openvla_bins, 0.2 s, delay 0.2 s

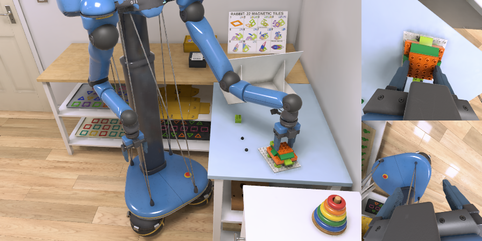R -220 166 1493, 5 80 60, -83 37 -42, 94. L 447 110 1322, 5 79 61, -97 20 -17, 56. Base. Camera 1756, -5 -80 -60

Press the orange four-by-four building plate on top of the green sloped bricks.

128 128 128 128 128 128 255 128 128 128 128 128 128 194 128 128 128
